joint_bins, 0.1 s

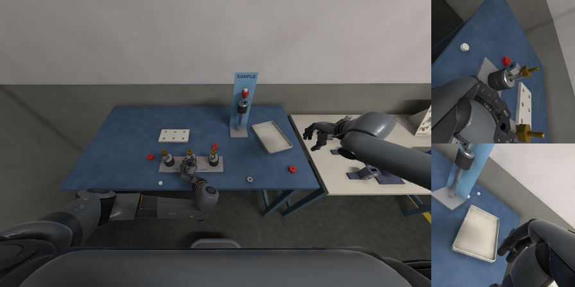R joints -19 94 -2 124 55 -41 47, 500 -400 223, 0 1 -100, 100 0 0, 43, tips 16 17 123, 26 77 124, 6 76 124, -13 40 67. L joints 32 32 -93 93 -26 -104 -116, 494 127 92, 100 0 -1, 0 -84 54, 19, tips 18 -29 123, 25 -64 125, 6 -64 124, -14 -43 57. Torso joints 798. Base. Head 0 52. Camera 124 0 696, 62 0 -79, 0 -100 0

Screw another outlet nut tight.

128 128 128 128 128 128 128 114 128 128 128 128 128 128 128 128 128 128 128 128 128 128 128 128 128 128 128 50 128 130 128 128 127 129 128 126 128 128 128 128 128 128 128 128 128 128
